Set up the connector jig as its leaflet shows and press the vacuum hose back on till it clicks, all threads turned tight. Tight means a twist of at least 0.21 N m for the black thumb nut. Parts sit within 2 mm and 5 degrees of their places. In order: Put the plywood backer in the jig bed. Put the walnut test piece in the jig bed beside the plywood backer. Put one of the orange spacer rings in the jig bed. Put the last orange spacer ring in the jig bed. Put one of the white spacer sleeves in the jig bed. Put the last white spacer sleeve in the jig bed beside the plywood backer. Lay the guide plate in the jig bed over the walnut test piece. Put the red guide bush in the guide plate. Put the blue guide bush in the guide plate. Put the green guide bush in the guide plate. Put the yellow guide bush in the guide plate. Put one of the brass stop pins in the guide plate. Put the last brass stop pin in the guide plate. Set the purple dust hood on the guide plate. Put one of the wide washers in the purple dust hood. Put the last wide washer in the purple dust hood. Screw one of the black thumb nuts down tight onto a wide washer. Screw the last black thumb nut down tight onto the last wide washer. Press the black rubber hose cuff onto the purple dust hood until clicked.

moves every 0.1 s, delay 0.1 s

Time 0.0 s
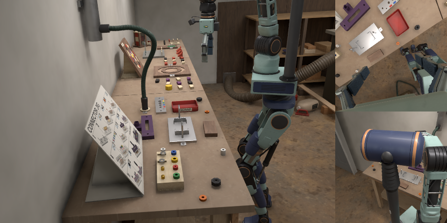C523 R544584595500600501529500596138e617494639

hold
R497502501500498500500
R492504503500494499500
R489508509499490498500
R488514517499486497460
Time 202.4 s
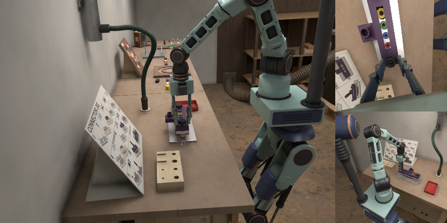C523 R511635537500600500598500520040e576509521

R500500500499448500500
R500500500500449500500
R499500500500449500500
R500500500500448500500
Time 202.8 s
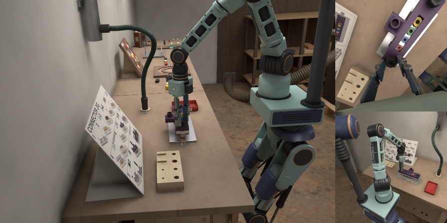C523 R510635537500600500555500584040e575506528

R500500500500449500500
R500500500500449500500e499497511
R500500500500449500500
R500500499499449500500
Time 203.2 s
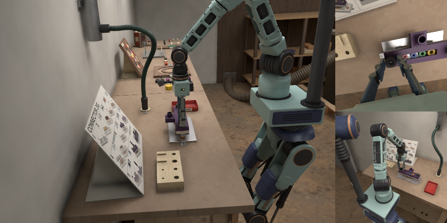C523 R510635537500600501480499598040e574505535

R500500500499448500500
R500500500500449500500
R500500500500448501500
R500500500500448501500
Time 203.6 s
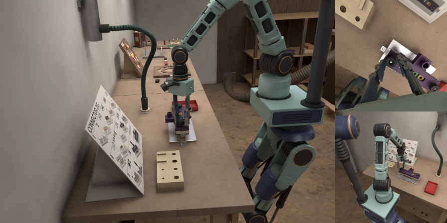C523 R510635537500600500422500563040e573504541

R500500500500449500500e498499508
R500500499500448500500
R500500499500449500500
R500500501500453500481
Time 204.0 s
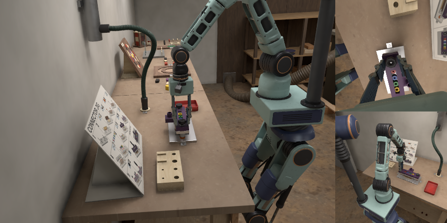C523 R510635537499600500402500479040e572503545

R500500500500471500500
R500500500500495500500
R500500500500522500500
R500500500500543500500
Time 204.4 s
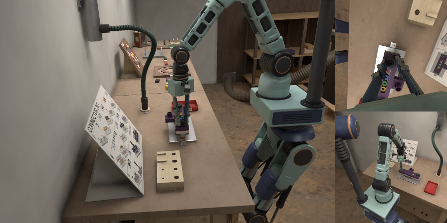C523 R510635537500600500414500449029e571503548

R500500500500551500500
R500500500500552500490
R500500500500552500500e503502485
R499500500500552500500
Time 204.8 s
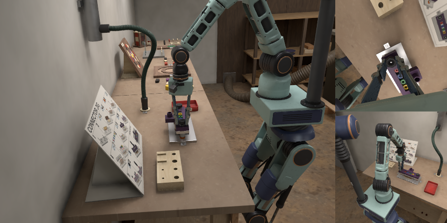C523 R510635537500600500403499526028e572503544

R499500500500552500500
R499500500500552500500
R500500500500552500500
R500500500500552500500
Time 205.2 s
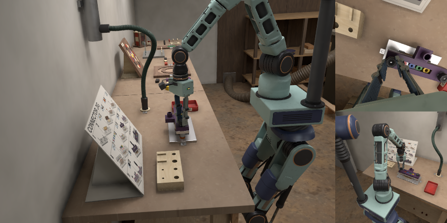C523 R510635537500600501450499586028e573504538

R500500500500552500500
R500500500499553500500e503504485
R500500501499551500500
R500500500499551500500
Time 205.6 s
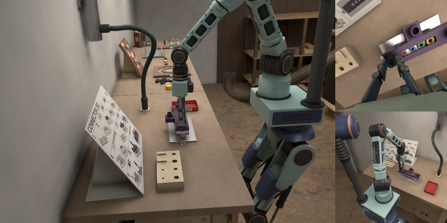C523 R510635537500600501517499599028e574505532

R500500500499552500500
R500500500499551500500
R501500500499551500500
R501500500499552500500e503507481
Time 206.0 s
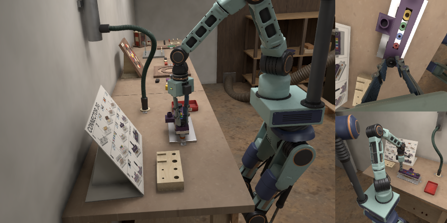C523 R510635537500600500586500550028e575507526

R501500500500552500500
R501500500500552499500
R501500500500552499500
R501500500500552500500
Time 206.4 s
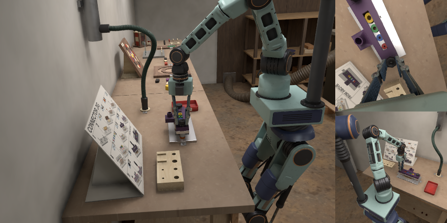C523 R510636537500600500599500484028e576511517

R501500499500551499500
R501500499500551499500e503515478
R501500499500552499500
R501500499499551499500
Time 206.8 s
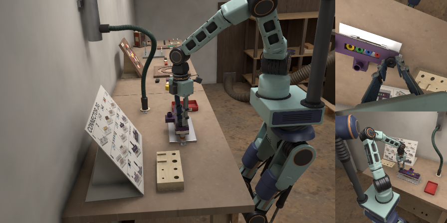C523 R510636537500600500550500413028e577516509

R501500499499552499500
R501500499499549499500e501517480
R501499499499530499500
hold
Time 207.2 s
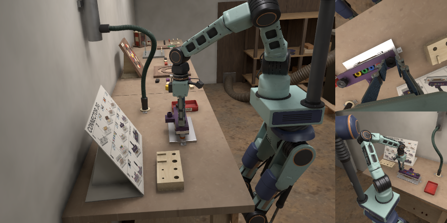C523 R510635537500600500480500402028e578523500

R501499499499501500500
hold
hold
R501499499499498500512
R501499499499493500500
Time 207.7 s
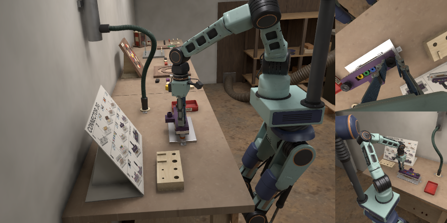C523 R510635537499600500476500403028e578524498

R501500499499476500500
R500501501500458500500
R500500501500450500500
R500499500500448500500
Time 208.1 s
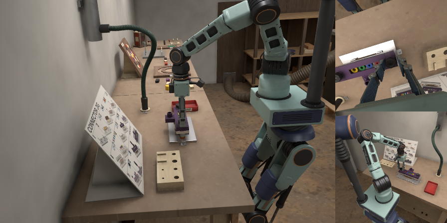C523 R511636537500600500510500401040e578520503

R499499501500448500500
R499500501500449501500
R500500500500448501500e498489518
R501500500500449500500
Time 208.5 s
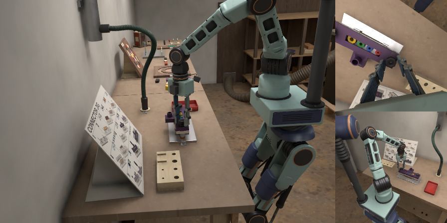C523 R510635537500600500571500430040e577514512

R500500500500448500500
R499500501500449500500
R500500501500449500500
R500500500500448500500
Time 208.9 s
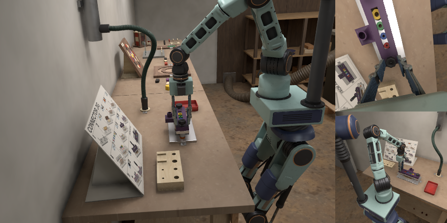C523 R510636537500600500599500510040e576510520

R500500500500448500500
R499500500500449500500
R499499500499449500500
R500500500499449500500e498496513
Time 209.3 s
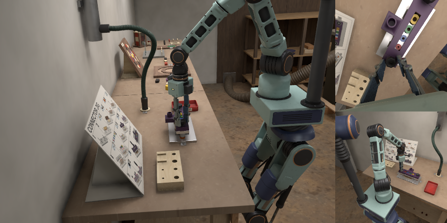C523 R510636537500600501562499578040e574507528

R500500500500449501500
R500500500500449501500
R500500500500449500500
R500500500500449500500
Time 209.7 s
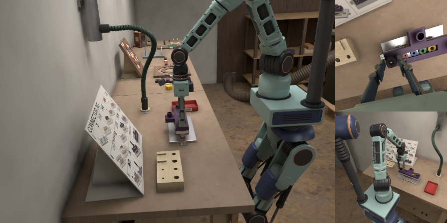C523 R510636537500600500499500600040e574505535

R500500499500448500500
R500500500500448500500
R500500500500449500500
R500500500500448500500
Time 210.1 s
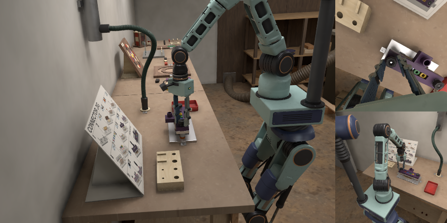C523 R510636537500600500422500563040e573504541

R500500500500448501500e499499508
R500500500500448501500
R501500500500449500500
R500500500500453500481
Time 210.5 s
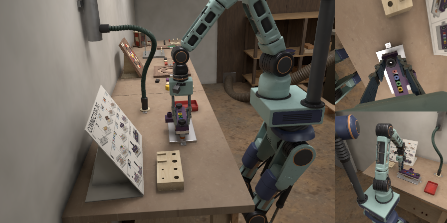C523 R510636537499600500400499498040e572504545

R500500500500471500500
R500500500500495500500
R500500500500522500500
R500500500500542500500
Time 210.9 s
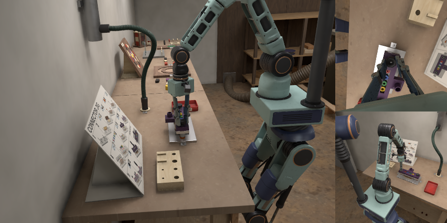C523 R510636537499600500414500449029e571503548

R500500500500551500500
R500500500500553500500
R500500500500552500490
R499500500500552500500e502502485
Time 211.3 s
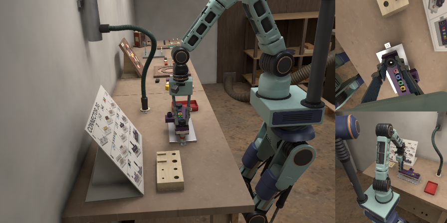C523 R510636537499600501401499516028e572504544

R499500500500551500500
R499500500500551500500
R500500500499552500500
R500500500499552500500
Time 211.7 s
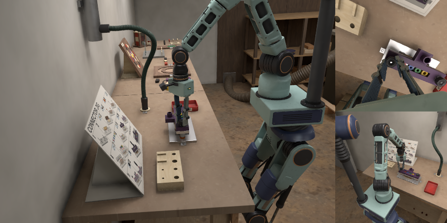C523 R510636537500600501442499581028e573504538

R500500500499552500500
R500500500499552500500e503504485
R500500501499552500500
R500500500499551500500
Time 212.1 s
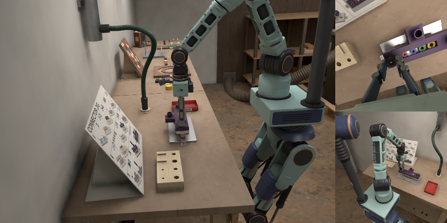C523 R510636537500600501517499599028e574506532

R500500500499552500500
R501500500499552500500
R501500500499551500500
R501500500499551500500e503507482
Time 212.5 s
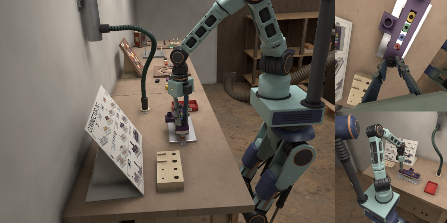C523 R510636537500600501582499558028e575508526

R501500500499552500500
R501500500500553500500
R501500500500552500500
R501500500500551500500
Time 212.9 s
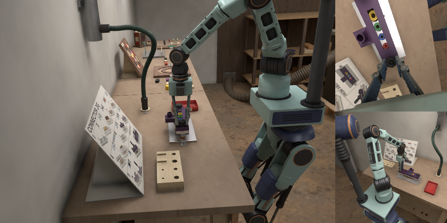C523 R510636537500600500599500483028e576511517

R501500500500550500500e503512479
R501500499500552500500
R501500499500552500500
R501500499500551499500
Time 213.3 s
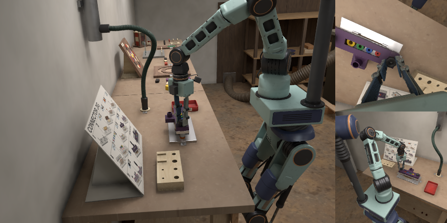C523 R510636537500600500557500418028e577516508

R501500499500552499500e502518479
R501500499499548499500
R501500499499530500500
hold
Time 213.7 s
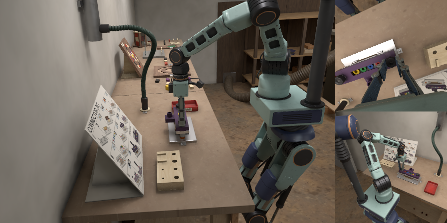C523 R510636537500600500485500401028e578523500

hold
hold
R501500499499498500512
R501500499499493500500
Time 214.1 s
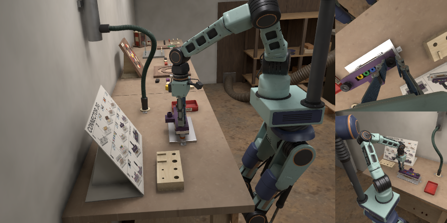C523 R510636537500600500476500403028e578524499

R501500499499476500500
R500500501500458500500
R500500501500449500500e497485518
R500499500500447500500
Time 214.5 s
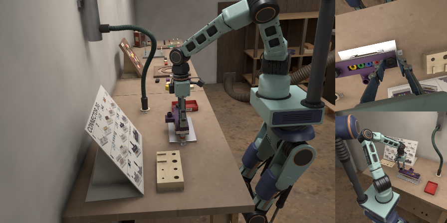C523 R511636537500600500510500400040e578520503

R500499500500448500500
R499500501500448501500
R500500500500448501500
R500500500500449500500
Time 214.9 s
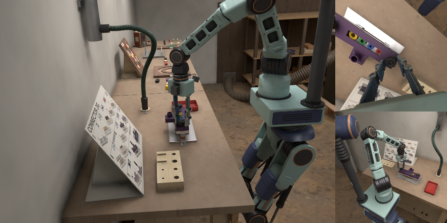C523 R511636537500600500584500445040e577514512

R500500500500448500500
R499500501500448500500e497492517
R500500500500448500500
R500500500500449500500
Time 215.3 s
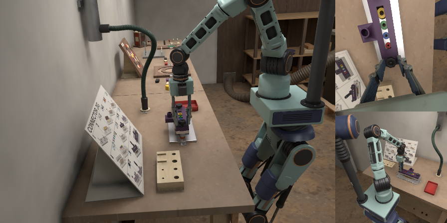C523 R510636537500600500598500521040e576509520

R500500500500449500500
R500499500500449500500
R499499500500448500500
R499500500500449500500
